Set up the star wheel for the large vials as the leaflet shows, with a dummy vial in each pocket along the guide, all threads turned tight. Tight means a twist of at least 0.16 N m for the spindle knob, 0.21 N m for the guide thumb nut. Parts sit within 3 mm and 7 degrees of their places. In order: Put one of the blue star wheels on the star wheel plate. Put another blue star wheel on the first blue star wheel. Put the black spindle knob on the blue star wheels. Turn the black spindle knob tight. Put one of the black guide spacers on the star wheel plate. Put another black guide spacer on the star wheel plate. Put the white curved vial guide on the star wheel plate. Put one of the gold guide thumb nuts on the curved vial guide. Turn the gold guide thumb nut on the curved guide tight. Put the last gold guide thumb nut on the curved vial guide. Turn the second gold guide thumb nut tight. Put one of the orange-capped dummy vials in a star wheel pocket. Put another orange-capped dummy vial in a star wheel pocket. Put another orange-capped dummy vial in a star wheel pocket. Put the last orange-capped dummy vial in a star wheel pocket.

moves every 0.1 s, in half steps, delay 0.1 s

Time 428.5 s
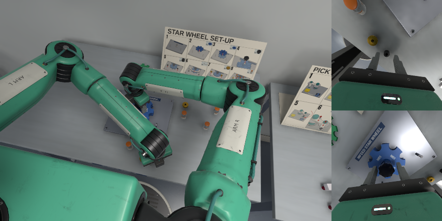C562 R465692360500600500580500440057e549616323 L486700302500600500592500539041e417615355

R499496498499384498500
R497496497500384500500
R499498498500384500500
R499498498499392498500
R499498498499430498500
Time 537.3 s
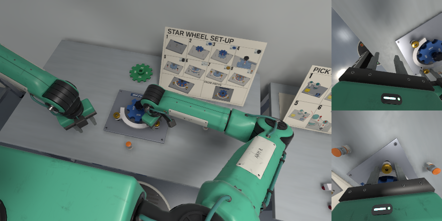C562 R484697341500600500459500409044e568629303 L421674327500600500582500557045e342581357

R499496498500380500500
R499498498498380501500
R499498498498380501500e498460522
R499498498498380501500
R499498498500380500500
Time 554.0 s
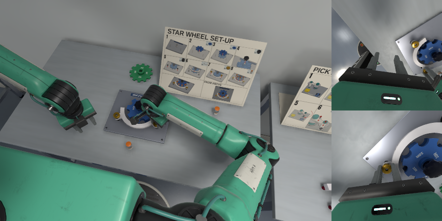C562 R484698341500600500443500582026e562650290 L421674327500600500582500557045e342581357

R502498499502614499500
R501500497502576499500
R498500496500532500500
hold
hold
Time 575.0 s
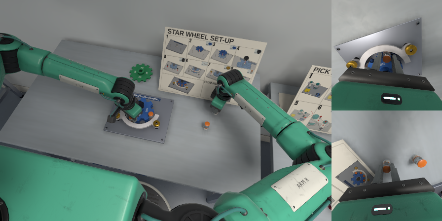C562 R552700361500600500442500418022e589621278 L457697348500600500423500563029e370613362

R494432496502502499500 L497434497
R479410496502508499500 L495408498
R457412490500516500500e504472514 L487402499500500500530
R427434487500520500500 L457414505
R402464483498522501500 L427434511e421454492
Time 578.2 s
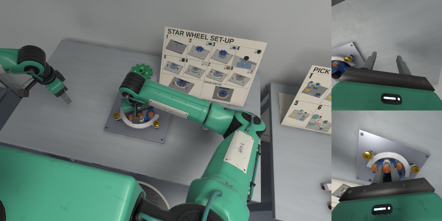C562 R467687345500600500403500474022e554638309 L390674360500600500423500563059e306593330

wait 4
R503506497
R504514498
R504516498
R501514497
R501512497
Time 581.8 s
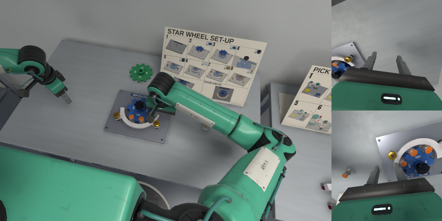C562 R496684344500600500407500535045e573637291 L390674360500600500423500563059e306593330

R603500492500556500500e556478437 L501498497
R603498492500556500500
R603498492500558500500
R602498490500558500500
R600502491502556499500
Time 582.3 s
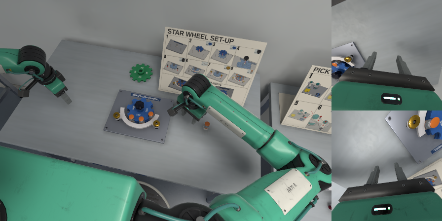C562 R523685342499600500438500578045e587631273 L390674360500600500423500563059e306593331

R588514492502552499500
R570528492499548498500
R542532496499530498500
R519528499
R504518498
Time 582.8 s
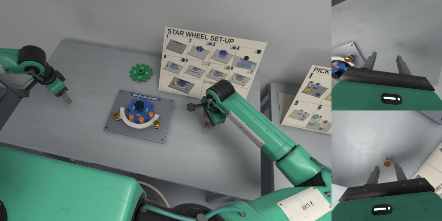C562 R539691341500600500467500594045e591630263 L390674360500600500423500563059e306593331

hold
hold
hold
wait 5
R498498501
hold
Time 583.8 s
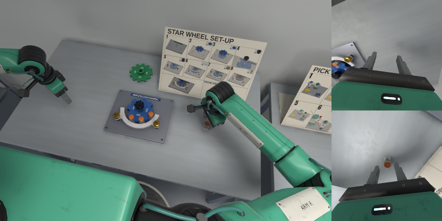C562 R539692341500600500466500594045e591630263 L390674360500600500423500563059e306593331

hold
hold
R502516499
R503534503
R501538502
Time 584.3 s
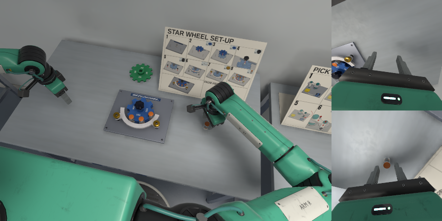C562 R539696342500600500466500594045e590631264 L390674360500600500423500563059e306593331

R500528500
R499514498
hold
hold
R499498498501500502460
R499498498501500502460
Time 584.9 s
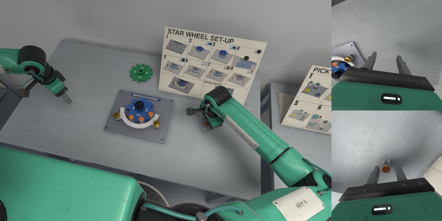C562 R539700342500600500466500594045e589633263 L390674360500600500423500563059e306593331

R501498497500500500460
hold
hold
hold
R499470498
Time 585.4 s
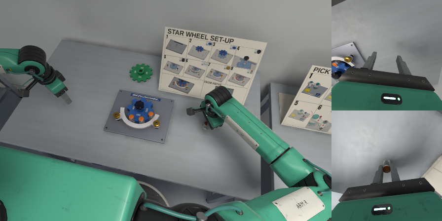C562 R539700342500600500466500594021e589633263 L390674360500600500423500563059e306593331

R497438499
R497412499
R491404499
R467410505
R438430508e483498553
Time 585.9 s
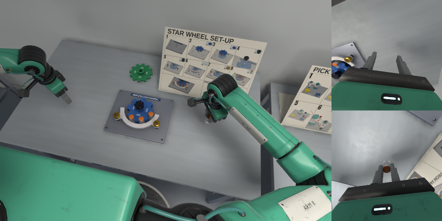C562 R536679343500600500466500594021e591627266 L390674360500600500423500563059e306593331

R414456512e468512568
R400480516500502500500e455526575
R395494518
R397498517
R396498515e443514576
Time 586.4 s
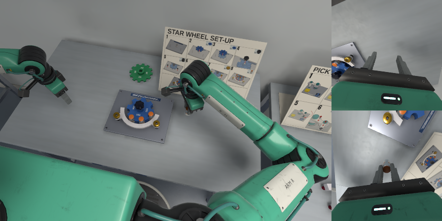C562 R511673347500600500467500594021e579633285 L390674360500600500423500563059e306593331

R396498515e444498580
R397498517e439498577
R397500517e438492576
R396498515e432492572
R398498516e425502564
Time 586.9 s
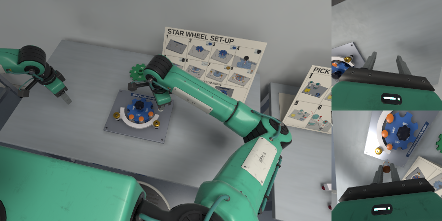C562 R483673352501600500467500594021e563632306 L390674360500600500423500563059e306593331

R398500515e418510558
R398500516 Le504496505
R398506516
R404518514
R426540509
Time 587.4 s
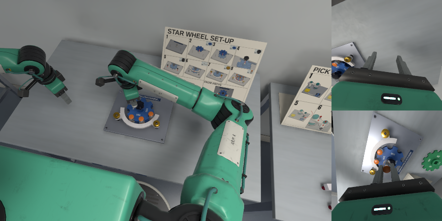C562 R456675356501600499467501594021e540635319 L390674360500600500423500563059e306593331

R455556506
R481552501
R497538499
R504520498
hold
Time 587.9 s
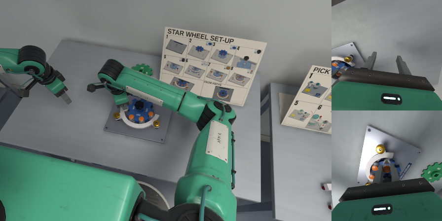C562 R449686358500600500467500594021e534640318 L390674360500600500423500563059e306593331

hold
hold
R501498497
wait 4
R503498497
hold
hold
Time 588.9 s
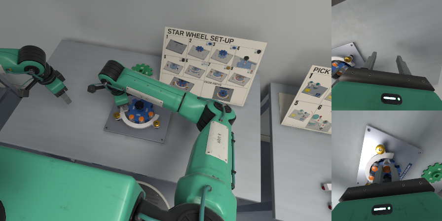C562 R449686357500600500467500594021e534640318 L390674360500600500423500563059e306593331

hold
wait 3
R503506497
R504514494
R502516495
R501512497
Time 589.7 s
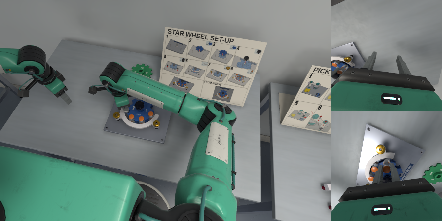C562 R450689357500600500467500594021e535641318 L390674360500600500423500563059e306593331

R502510499
R502510499
hold
R501500497
hold
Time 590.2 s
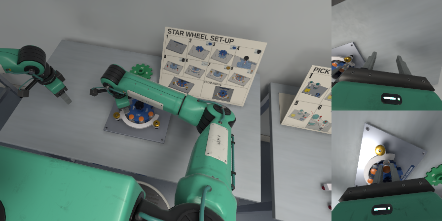C562 R449691357500600500467500594021e534641317 L390674360500600500423500563059e306593331

hold
R501512497
R501524497
R501524497
R502516499
R502508499
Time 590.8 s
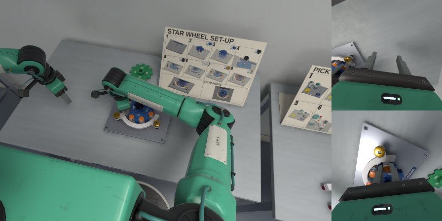C562 R449696357500600500467500594021e534643316 L390674360500600500423500563059e306593331

hold
hold
R503500497500500500510
R503500497500500500509
hold
hold
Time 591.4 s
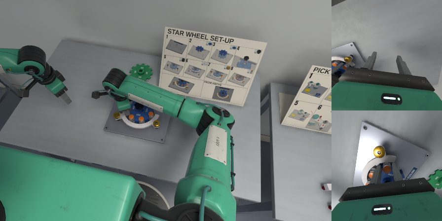C562 R450696357500600500467500594030e534643316 L390674360500600500423500563059e306593331

R501498497
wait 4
R501470497
R501438497
R500414500
R501402497
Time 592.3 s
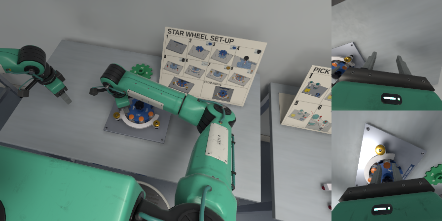C562 R450686357500600500467500594030e535640318 L390674360500600500423500563059e306593331

R501394497
R500394496500498500500e509426537
R498400486500486500500e519396544
R498408468500474500530e520394537
R493430438500466500500e516416524
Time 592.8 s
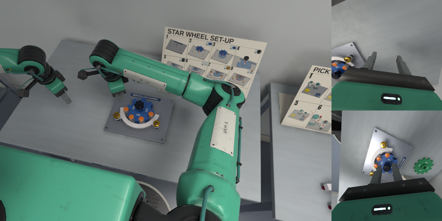C562 R449659354500600501458500591031e538619327 L390674360500600500423500563059e306593331

R490456413498464501500e512438514
R488480399498464501500e505470507
R487494397498468501500
R490500402498472501500
R491504415498474501500
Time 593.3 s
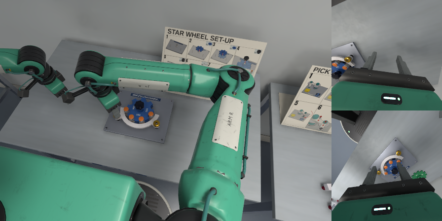C562 R446653330500600501433499574060e539612329 L390674360500600500423500563059e306593331

R493512442500482500500
R497518467500488500500
R500514485
hold
R501500497
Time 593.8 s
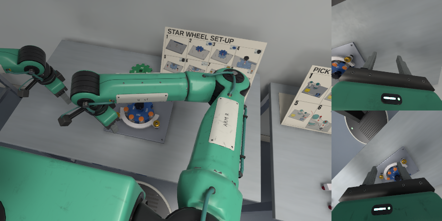C562 R445657322500600501426499567060e538614329 L390674360500600500423500563059e306593331

hold
hold
hold
hold
hold
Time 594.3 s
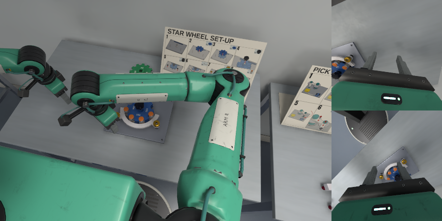C562 R445657322500600500426500567060e537614329 L390674360500600500423500563059e306593331

hold
hold
hold
hold
hold
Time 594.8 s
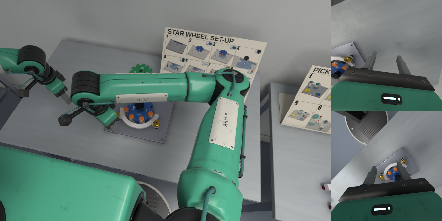C562 R445657322500600500426500567060e537614329 L390674360500600500423500563059e306593331

done
